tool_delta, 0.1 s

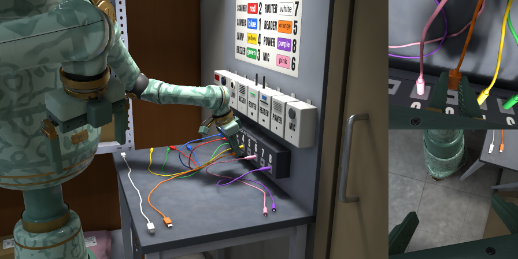R -176 229 627, -12 93 34, 72 -16 68, 110. L 136 482 1286, 34 93 12, -29 -2 96, 16. Base. Camera 1394, 0 30 95, 100 2 0

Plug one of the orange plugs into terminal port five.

R500500500500500500500 L492499505500500500484 B500500500
